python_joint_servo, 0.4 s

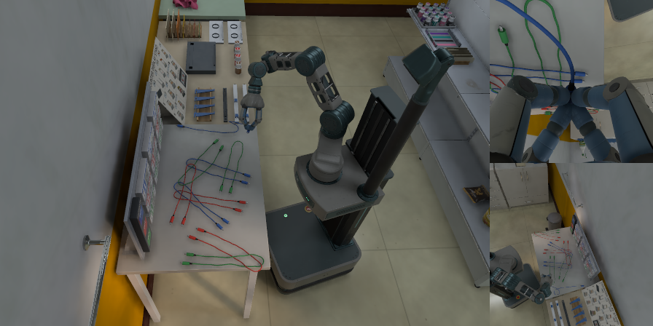R joints 124 -63 36 92 -66 55 -112, 299 -309 951, 29 54 -79, -35 83 44, 5, tips 0 -16 154, 13 0 154, 0 9 151, -8 0 151. Torso joints 578. Base. Camera 750 764 2189, -23 -57 -79, -94 33 4
arm.servo_j([2.156, -1.097, 0.636, 1.605, -1.155, 0.965, -1.948])
arm.gripper.move(0.005)
arm.move_thumb(0.000, -0.016, 0.154)
arm.move_index(0.013, 0.000, 0.154)
arm.move_middle(0.000, 0.009, 0.151)
arm.move_ring(-0.008, 0.000, 0.151)
torso.move(0.578)
base.move(0.000, 0.000, 0.000)

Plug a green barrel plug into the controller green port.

arm.servo_j([2.220, -1.312, 0.684, 1.723, -0.904, 0.886, -2.235])
arm.gripper.move(0.000)
arm.move_thumb(0.000, 0.006, 0.139)
arm.move_index(-0.020, 0.000, 0.127)
arm.move_middle(0.000, -0.019, 0.129)
arm.move_ring(0.018, 0.000, 0.129)
